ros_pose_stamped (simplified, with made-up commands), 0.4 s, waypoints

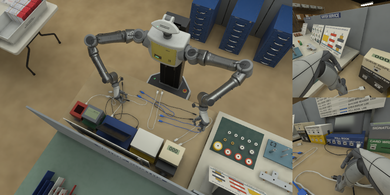R 511 -176 31, -9 64 -77, 99 15 0, 13, tips 16 30 123, 18 71 124, 7 47 80, -11 44 71. L 550 464 223, 46 -27 -85, -50 -87 1, 15, tips 16 -29 122, 18 -73 124, 7 -47 80, -11 -44 71. Base. Camera 1136 442 1838, -36 -23 -90, -45 89 -5
right_pose: {position: {x: 0.5112, y: -0.1763, z: 0.0315}, orientation: {x: -0.613, y: -0.712, z: -0.224, w: 0.259}}
right_gripper: {position: 0.0132}
right_thumb: {thumb_x: 0.0162, thumb_y: 0.0299, thumb_z: 0.1226}
right_index: {index_x: 0.0180, index_y: 0.0712, index_z: 0.1236}
right_middle: {middle_x: 0.0071, middle_y: 0.0473, middle_z: 0.0797}
right_ring: {ring_x: -0.0109, ring_y: 0.0437, ring_z: 0.0711}
left_pose: {position: {x: 0.5500, y: 0.4644, z: 0.2232}, orientation: {x: 0.930, y: -0.246, z: 0.265, w: 0.073}}
left_gripper: {position: 0.0151}
left_thumb: {thumb_x: 0.0161, thumb_y: -0.0287, thumb_z: 0.1223}
left_index: {index_x: 0.0176, index_y: -0.0730, index_z: 0.1238}
left_middle: {middle_x: 0.0066, middle_y: -0.0470, middle_z: 0.0801}
left_ring: {ring_x: -0.0107, ring_y: -0.0436, ring_z: 0.0713}
base: {forward: 0.0000, left: 0.0000, turn_left: 0.000}

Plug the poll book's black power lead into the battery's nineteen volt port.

right_pose: {position: {x: 0.5056, y: -0.1676, z: 0.0104}, orientation: {x: -0.613, y: -0.712, z: -0.224, w: 0.259}}
right_gripper: {position: 0.0135}
right_thumb: {thumb_x: 0.0167, thumb_y: 0.0299, thumb_z: 0.1227}
right_index: {index_x: 0.0180, index_y: 0.0711, index_z: 0.1236}
right_middle: {middle_x: 0.0071, middle_y: 0.0469, middle_z: 0.0794}
right_ring: {ring_x: -0.0109, ring_y: 0.0437, ring_z: 0.0712}
left_pose: {position: {x: 0.5499, y: 0.4644, z: 0.2234}, orientation: {x: 0.929, y: -0.246, z: 0.265, w: 0.073}}
left_gripper: {position: 0.0149}
left_thumb: {thumb_x: 0.0158, thumb_y: -0.0280, thumb_z: 0.1219}
left_index: {index_x: 0.0175, index_y: -0.0730, index_z: 0.1239}
left_middle: {middle_x: 0.0065, middle_y: -0.0470, middle_z: 0.0802}
left_ring: {ring_x: -0.0108, ring_y: -0.0442, ring_z: 0.0712}
base: {forward: 0.0002, left: 0.0000, turn_left: 0.000}
